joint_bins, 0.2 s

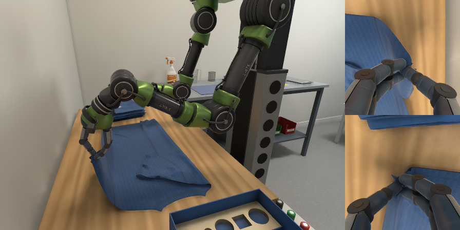R joints 13 11 95 -158 63 -31, 619 -308 863, 14 0 -99, -96 -26 -13, 0, tips 0 -9 145, 12 4 146, -12 4 147. L joints 2 18 102 12 -73 163, 649 217 955, 14 0 -99, 95 -27 14, 0, tips 0 8 145, 12 -3 146, -12 -4 147. Torso joints 633. Base. Camera 593 803 1284, -30 -89 -35, -95 32 0

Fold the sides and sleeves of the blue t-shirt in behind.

130 121 137 134 124 123 0 128 128 128 128 128 128 128 128 128 129 116 148 131 125 125 0 128 128 128 128 128 128 128 128 128 128 128 128 128
